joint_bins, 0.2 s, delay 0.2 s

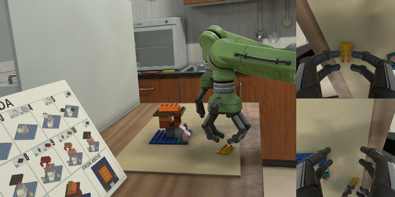R joints -21 -14 32 95 121 146 -42, 398 -75 74, 0 0 -100, -100 -9 0, 72, tips 18 -44 146, 18 44 147, -18 44 147, -18 -44 146. L joints -18 -38 50 88 136 125 -40, 343 110 36, 0 0 -100, 97 -26 0, 23, tips 18 20 131, 18 -19 131, -18 -20 131, -18 20 131. Torso joints 772. Base. Camera 234 1015 366, 35 -92 -20, -94 -34 -8

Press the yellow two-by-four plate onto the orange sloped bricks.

128 128 128 128 128 128 128 146 128 128 128 128 128 128 128 128 128 128 128 128 128 131 122 126 132 121 133 46 128 128 128 128 128 128 128 128 128 128 128 128 128 128 128 128
